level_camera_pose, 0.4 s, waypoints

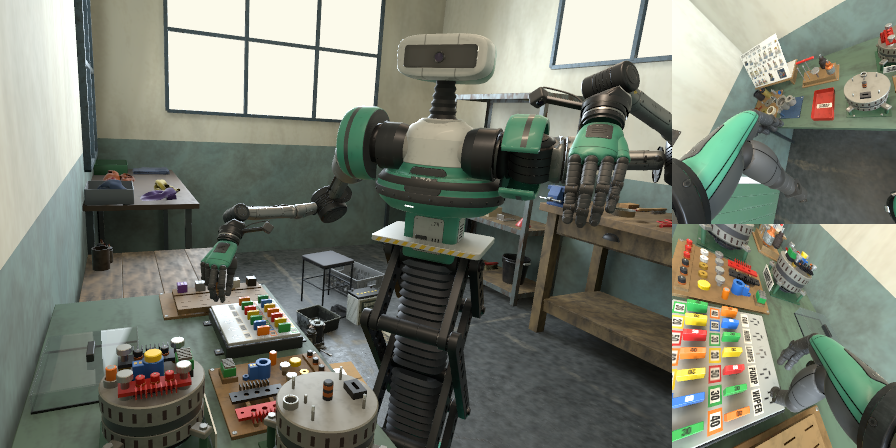R -264 466 1134, 2 100 -9, -22 -8 -97, 35, tips 15 22 124, 24 72 125, 6 72 125, -10 40 66, -22 39 60. L 370 115 690, 0 100 0, 49 0 87, 96, tips 15 12 123, 21 -106 124, 4 -106 125, -13 -107 122, -28 -104 102. Base. Camera 554, 1 22 97, 100 -6 0
R434616533502600491478492403035t500500500i500500500m500500500r500500500l500500500 L593529422500600500549500587096t500500500i500500500m500500500r500500500l500500500 B500500500

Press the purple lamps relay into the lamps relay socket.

R414617553497600494438494422035m500500499l500500499
